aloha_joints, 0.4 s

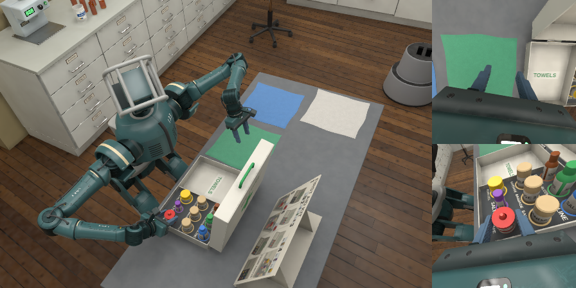R joints 75 93 -85 123 -38 60 -81, 317 -234 65, -1 84 -55, 100 1 0, 48. L joints 121 59 -95 125 -78 91 59, 391 216 165, 26 -3 -96, -11 -99 0, 53. Torso joints 252. Base. Camera 991 -715 1343, -42 52 -74, 82 56 -8
[2.104, 1.037, -1.666, 2.176, -1.370, 1.580, 1.029, 0.48, 1.312, 1.626, -1.489, 2.148, -0.669, 1.051, -1.405, 0.43, 0.252, 0.000, 0.000, 0.000]

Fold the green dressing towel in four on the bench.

[2.104, 1.037, -1.666, 2.176, -1.370, 1.580, 1.029, 0.48, 1.316, 1.631, -1.483, 2.148, -0.665, 1.061, -1.402, 0.51, 0.252, 0.000, 0.000, 0.000]
